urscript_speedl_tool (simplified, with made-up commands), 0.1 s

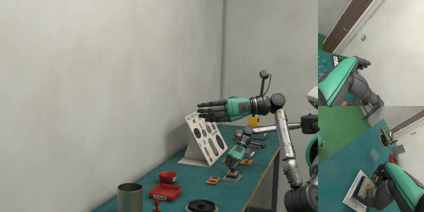R 375 664 2027, -30 95 7, -37 -5 -93, 15, tips 17 25 106, 17 68 108, 7 43 74, -10 40 66, -22 39 59. L 176 228 1425, -79 13 60, 60 -1 80, 96, tips 15 12 123, 21 -106 124, 4 -106 125, -13 -107 122, -28 -104 102. Base. Camera 696, 0 16 99, 100 -1 0

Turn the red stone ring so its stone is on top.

right: speedl(in_tool([-0.001, 0.009, -0.006, 0.00, 0.00, 0.00]), a=5)
right: rq_move(215)
right: set_thumb([0.000, 0.000, 0.000])
right: set_index([0.000, 0.000, 0.000])
right: set_middle([0.000, 0.000, 0.000])
right: set_ring([0.000, 0.000, 0.000])
right: set_little([0.000, 0.000, 0.000])
left: speedl(in_tool([0.000, 0.000, 0.000, 0.00, 0.00, 0.00]), a=5)
left: rq_move(0)
left: set_thumb([0.000, 0.000, 0.000])
left: set_index([0.000, 0.000, 0.000])
left: set_middle([0.000, 0.000, 0.000])
left: set_ring([0.000, 0.000, 0.000])
left: set_little([0.000, 0.000, 0.000])
set_base([0.000, 0.000, 0.00])
